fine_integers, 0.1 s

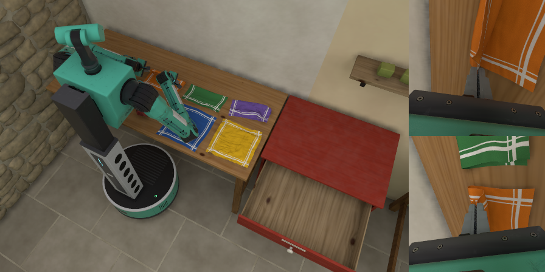R 516 -121 875, 61 0 -80, -80 0 -61, 2. L 522 124 874, 61 -1 -79, -79 -1 -61, 2. Base. Camera -569 -953 2385, 45 27 -85, 46 -89 -4
51600,-12076,87512,-18440,18499,-6235,185,52243,12419,87386,-18540,18398,-6433,201,0,0,0

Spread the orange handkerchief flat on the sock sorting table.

49611,-11949,86299,-18055,18111,-6721,447,50256,12546,86166,-18149,18013,-6921,536,3,5,2
